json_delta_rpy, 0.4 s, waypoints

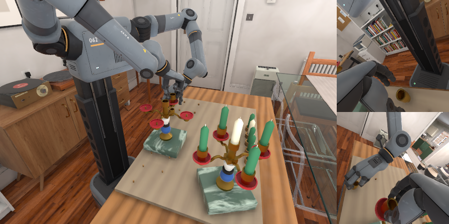R 413 92 216, -1 0 -100, 27 96 -1, 22, tips 17 27 124, 25 67 125, 6 63 124, -14 43 56. L 317 208 90, 1 0 -100, 50 86 1, 61, tips 17 -8 124, 27 -86 124, 6 -86 124, -13 -40 66. Base. Camera 869 -440 567, -57 63 -53, 75 67 -1

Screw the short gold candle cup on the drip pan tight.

{"right": {"position": {"x": -1.1, "y": -0.3, "z": 0.8}, "rotation": {"roll": 0.0, "pitch": 0.0, "yaw": 0.5}, "grip": 0.08, "thumb": {"thumb_x": 0.8, "thumb_y": 0.7, "thumb_z": 0.0}, "index": {"index_x": 0.0, "index_y": 0.3, "index_z": 0.0}, "ring": {"ring_x": 0.2, "ring_y": -0.6, "ring_z": 0.4}}, "left": {"position": {"x": -0.3, "y": -0.1, "z": 0.3}, "rotation": {"roll": 0.0, "pitch": -0.1, "yaw": 0.0}, "thumb": {"thumb_x": 0.1, "thumb_y": 0.5, "thumb_z": 0.0}, "index": {"index_x": 0.0, "index_y": -0.5, "index_z": 0.0}, "middle": {"middle_x": 0.0, "middle_y": -0.1, "middle_z": 0.0}, "ring": {"ring_x": -0.1, "ring_y": 0.0, "ring_z": 0.1}}, "base": {"forward": -0.1, "left": 0.0, "turn_left": 0.1}}
